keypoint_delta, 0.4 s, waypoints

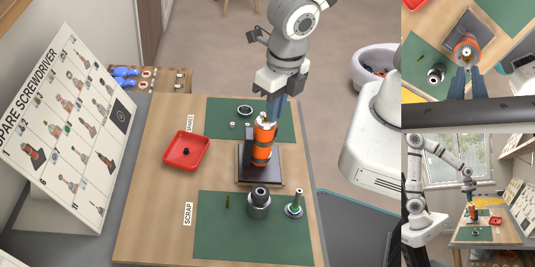R 159 539 617, 0 100 0, 75 0 66, 10. Camera 734, 1 70 72, 100 -1 0

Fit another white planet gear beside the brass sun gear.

R500511501507501506492501493
